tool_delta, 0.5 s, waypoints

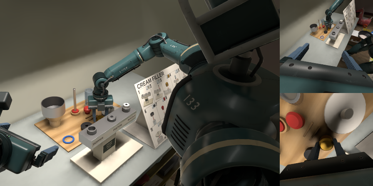R -118 728 931, 1 100 1, 98 -1 21, 43. L -206 386 401, 8 56 82, 94 24 -25, 110. Base. Camera 761, 5 52 85, 100 -10 0

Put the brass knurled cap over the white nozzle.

R499501443500500500496 L500500500 B501500500
